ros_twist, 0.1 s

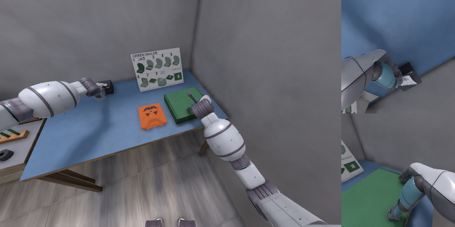R 742 -179 885, 50 27 -83, 57 -82 8, 117, tips 22 -8 152, 29 128 154, 6 130 155. L 887 539 909, 94 30 -18, 17 5 98, 0, tips 23 -48 153, 30 -63 155, 6 -64 153. Base. Head 0 50. Camera 183 0 1456, 64 0 -77, 0 -100 0

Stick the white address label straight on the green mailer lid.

right_twist: {linear: {x: 0.007, y: 0.001, z: 0.073}, angular: {x: 0.00, y: 0.00, z: 0.00}}
right_gripper: {position: 0.095}
right_thumb: {thumb_x: 0.000, thumb_y: 0.033, thumb_z: 0.005}
right_index: {index_x: 0.000, index_y: -0.032, index_z: 0.003}
right_middle: {middle_x: 0.000, middle_y: -0.032, middle_z: 0.000}
left_twist: {linear: {x: -0.015, y: -0.004, z: 0.031}, angular: {x: 0.00, y: 0.00, z: 0.00}}
left_gripper: {position: 0.000}
left_thumb: {thumb_x: 0.000, thumb_y: 0.000, thumb_z: 0.000}
left_index: {index_x: 0.000, index_y: 0.000, index_z: 0.000}
left_middle: {middle_x: 0.000, middle_y: 0.000, middle_z: 0.000}
cmd_vel: {linear: {x: 0.000, y: 0.000}, angular: {z: 0.00}}
head: {pan: 0.00, tilt: 0.00}
